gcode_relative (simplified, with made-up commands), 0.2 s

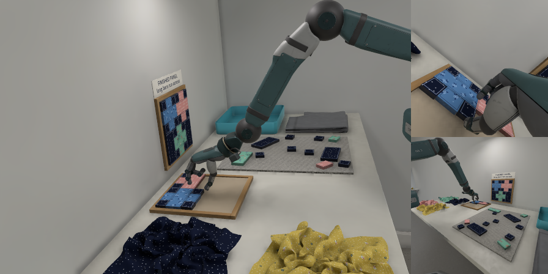R 727 -172 45, 29 -2 -96, 90 -34 27, 26, tips 15 18 124, 15 75 125, 6 44 74. Base. Camera 685 837 518, 0 -95 -30, -99 3 -10

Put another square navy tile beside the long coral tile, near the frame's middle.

G91 G1 X-23.6 Y-12.8 Z7.6 A-1.7 B1.5 C0.0 S27.3
M100 (thumb) -0.3 -1.4 0.0
M100 (index) 0.0 1.5 0.0
